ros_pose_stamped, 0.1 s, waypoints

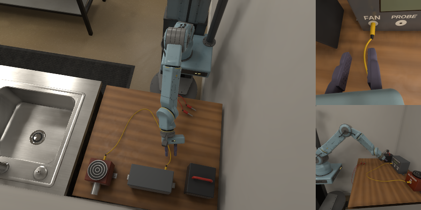R 780 18 86, 78 17 -60, 21 -98 1, 30. Base. Camera 1028 -11 1129, -42 -5 -90, -17 99 2
pose: {position: {x: 0.7796, y: 0.0176, z: 0.0862}, orientation: {x: -0.890, y: -0.098, z: -0.443, w: 0.044}}
gripper: {position: 0.0298}
base: {forward: 0.0000, left: 0.0000, turn_left: 0.000}

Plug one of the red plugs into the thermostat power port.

pose: {position: {x: 0.7168, y: 0.0266, z: 0.0828}, orientation: {x: -0.878, y: -0.204, z: -0.424, w: 0.092}}
